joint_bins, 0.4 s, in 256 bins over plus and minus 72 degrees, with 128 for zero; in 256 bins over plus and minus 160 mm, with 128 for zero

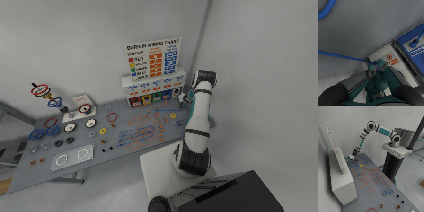R joints 35 63 92 -59 -26 31, 677 -311 40, 70 -2 -72, 72 -2 70, 36, tips 0 34 65, -13 14 88, 17 18 144, -11 15 146, 16 4 81. Torso joints 780. Base. Camera 13 160 919, 57 -20 -80, -33 -94 0

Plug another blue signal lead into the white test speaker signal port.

128 128 127 128 128 128 54 128 128 129 128 128 128 128 128 128 128 128 128 128 128 128 128 128 128 128
